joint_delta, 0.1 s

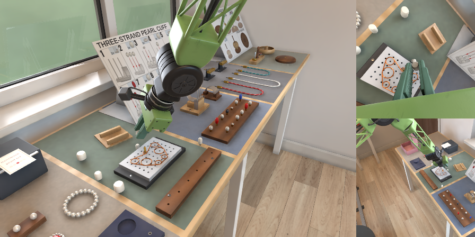R joints 4 61 90 -54 -6 -2, 1078 -51 69, 54 5 -84, 68 -61 41, 16. Torso joints 740. Camera 673 360 446, 48 -72 -50, -84 -54 -2

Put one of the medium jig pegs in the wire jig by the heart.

R525501522466402571495
